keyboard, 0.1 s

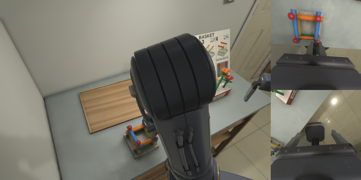R 524 508 439, 0 100 0, 96 0 -28, 110. L 103 619 355, 0 100 0, 89 0 45, 17. Base. Camera 1557, 3 72 69, 100 -4 0

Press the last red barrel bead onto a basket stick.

L> d1 f3 s1 x17
